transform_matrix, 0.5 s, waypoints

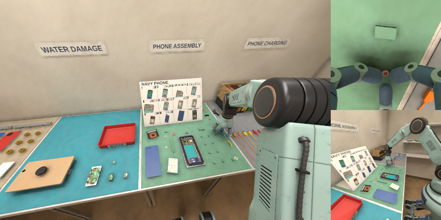R 450 -228 10, -3 -8 -100, -26 -96 8, 13, tips 0 -14 132, 13 7 132, -13 7 132. Base. Camera 64 196 576, 76 -12 -64, -16 -99 0
matrix: 0.965 -0.259 -0.026 0.450 -0.261 -0.962 -0.080 -0.228 -0.004 0.084 -0.996 0.010; gripper: 0.013; thumb: 0.000 -0.014 0.132; index: 0.013 0.007 0.132; middle: -0.013 0.007 0.132
base: 0.000 0.000 0.000

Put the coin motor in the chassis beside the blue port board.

matrix: 0.966 -0.259 -0.026 0.451 -0.260 -0.962 -0.080 -0.229 -0.004 0.084 -0.996 0.000; thumb: 0.000 -0.015 0.132; index: 0.012 0.007 0.132
